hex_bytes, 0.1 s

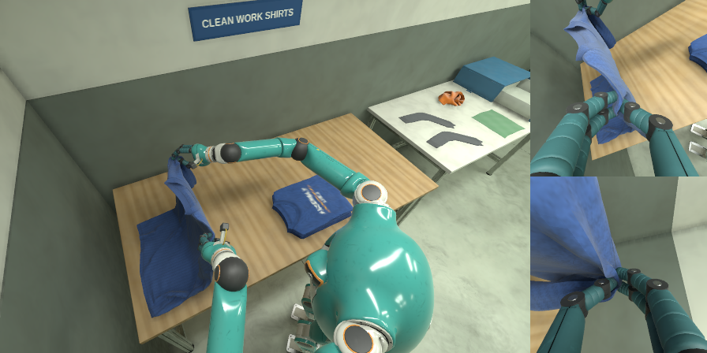R -311 701 679, -92 33 20, -28 -93 24, 0, tips 0 -9 146, 12 3 147, -12 4 147. L -133 707 340, -36 66 65, 91 40 10, 0, tips 0 5 146, 12 -5 147, -12 -4 147. Base. Camera 1099, 3 76 65, 100 -4 0

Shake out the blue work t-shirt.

82480B81E800800800FFF8008008008008008008008008007E67E27F4800800800FFF8008008008008008008008008007E57DE7FD
